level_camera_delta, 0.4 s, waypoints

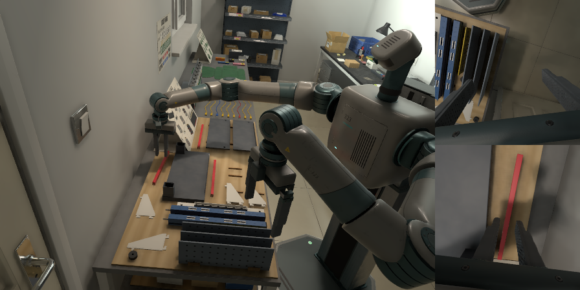R -209 766 1131, 0 100 0, -100 0 7, 29. L 154 532 543, 0 100 0, 38 0 -93, 128. Base. Camera 861, 4 53 85, 100 -7 0

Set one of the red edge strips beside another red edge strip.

R501500487506504505500 L500500500500500500500 B500500500
